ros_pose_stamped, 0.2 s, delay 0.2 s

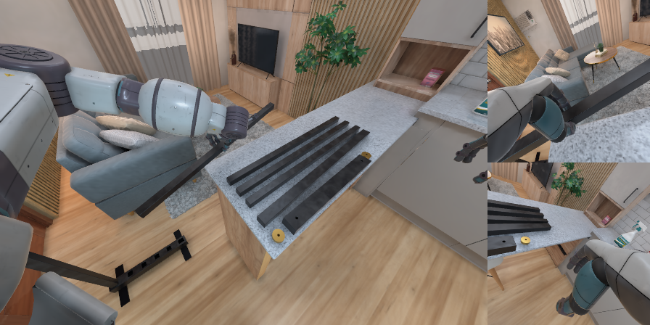R 802 -549 1001, 0 -1 -100, 100 0 0, 75, tips 22 10 153, 30 105 155, 6 106 155. L 712 317 909, 16 6 -99, -35 -93 -11, 23, tips 21 -41 152, 29 -85 154, 5 -85 154. Base. Head 20 46. Camera 212 28 1392, 65 24 -72, 34 -94 0
right_pose: {position: {x: 0.8025, y: -0.5488, z: 1.0007}, orientation: {x: 0.706, y: 0.708, z: -0.002, w: 0.003}}
right_gripper: {position: 0.0747}
right_thumb: {thumb_x: 0.0215, thumb_y: 0.0103, thumb_z: 0.1532}
right_index: {index_x: 0.0299, index_y: 0.1051, index_z: 0.1548}
right_middle: {middle_x: 0.0059, middle_y: 0.1057, middle_z: 0.1546}
left_pose: {position: {x: 0.7124, y: 0.3172, z: 0.9094}, orientation: {x: -0.980, y: 0.182, z: -0.072, w: 0.045}}
left_gripper: {position: 0.0234}
left_thumb: {thumb_x: 0.0215, thumb_y: -0.0414, thumb_z: 0.1523}
left_index: {index_x: 0.0291, index_y: -0.0852, index_z: 0.1539}
left_middle: {middle_x: 0.0050, middle_y: -0.0853, middle_z: 0.1539}
base: {forward: 0.0000, left: 0.0000, turn_left: 0.000}
head: {pan: 0.350, tilt: 0.803}

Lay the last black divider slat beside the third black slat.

right_pose: {position: {x: 0.8021, y: -0.5492, z: 1.0001}, orientation: {x: 0.706, y: 0.708, z: -0.001, w: 0.002}}
right_gripper: {position: 0.0745}
right_thumb: {thumb_x: 0.0214, thumb_y: 0.0111, thumb_z: 0.1533}
right_middle: {middle_x: 0.0059, middle_y: 0.1053, middle_z: 0.1547}
left_pose: {position: {x: 0.7990, y: 0.2312, z: 0.9188}, orientation: {x: -0.971, y: 0.236, z: -0.031, w: 0.020}}
left_gripper: {position: 0.0085}
left_thumb: {thumb_x: 0.0248, thumb_y: -0.0745, thumb_z: 0.1383}
left_index: {index_x: 0.0295, index_y: -0.0630, index_z: 0.1470}
left_middle: {middle_x: 0.0059, middle_y: -0.0724, middle_z: 0.1492}
base: {forward: -0.0001, left: 0.0000, turn_left: 0.000}
